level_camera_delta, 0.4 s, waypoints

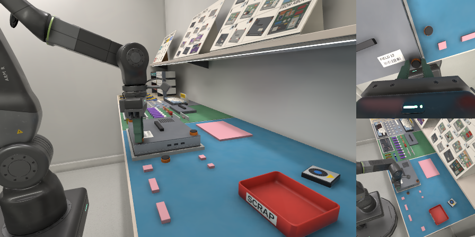R -122 191 555, 0 100 0, 6 0 -100, 31. Base. Camera 256, -1 24 97, 100 3 0

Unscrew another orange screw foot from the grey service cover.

R500501499500610501500 B500500500
